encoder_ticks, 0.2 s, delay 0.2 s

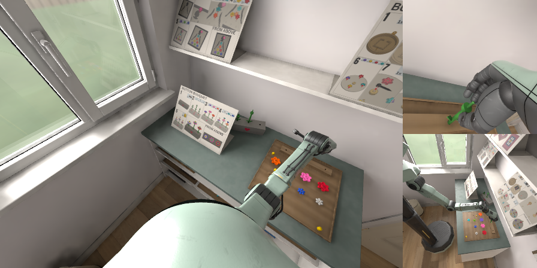R joints 50 38 71 -15 -62 18, 556 -621 934, 8 -19 -98, 38 -90 21, 32, tips 20 31 149, 30 81 150, 8 81 150, -13 48 80. Torso joints 642. Base. Camera 107 -1 1618, 64 0 -77, 0 -100 0
2621,2481,2852,1883,1344,2257,32,20,31,149,30,81,150,8,81,150,-13,48,80,642,0,0,2048

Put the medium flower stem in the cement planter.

2621,2479,2846,1882,1352,2259,21,21,41,149,27,75,150,5,74,150,-13,48,80,642,0,0,2048
